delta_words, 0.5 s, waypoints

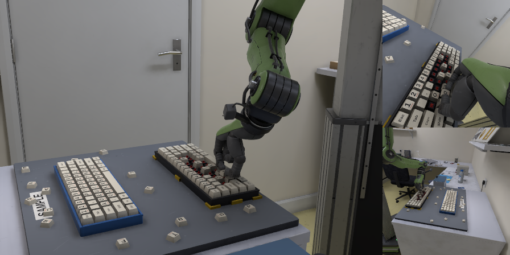R 73 327 791, -12 99 -1, -34 -3 94, 5, tips 18 31 106, 18 58 108, 7 43 69, -10 41 61. Base. Camera 364, 0 28 96, 100 -1 0

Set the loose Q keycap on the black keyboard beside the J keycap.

R left 1 down 2 near 1 ccw 1 close 3t500501499i500497498m500500500r500500500 B500500500
